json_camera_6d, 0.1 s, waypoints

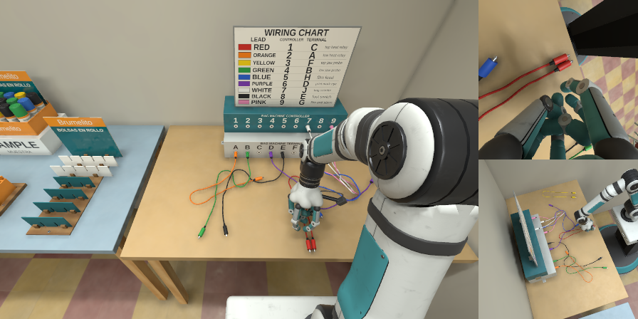R 202 208 722, -4 92 40, -98 4 -20, 21, tips 0 24 107, 19 -7 147, 12 17 147, 5 -9 126, 23 9 79. Base. Head 0 45. Camera 1557, 0 -71 -71
{"arm": {"position": [0.202, 0.208, 0.722], "rotation": [0.202, 0.400, -0.894, -0.978, 0.042, -0.202], "gripper": 0.021, "thumb": [0.000, 0.024, 0.107], "index": [0.019, -0.007, 0.147], "middle": [0.012, 0.017, 0.147], "ring": [0.005, -0.009, 0.126], "little": [0.023, 0.009, 0.079]}, "base": [0.000, 0.000, 0.000], "head": [0.001, 0.785]}

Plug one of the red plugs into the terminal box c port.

{"arm": {"position": [0.202, 0.210, 0.720], "rotation": [0.233, 0.389, -0.892, -0.972, 0.065, -0.226], "gripper": 0.030, "thumb": [0.000, 0.028, 0.099], "index": [0.020, -0.007, 0.147], "middle": [0.011, 0.015, 0.148], "ring": [0.012, -0.016, 0.115], "little": [0.021, 0.006, 0.093]}, "base": [0.000, 0.000, 0.000], "head": [-0.007, 0.791]}
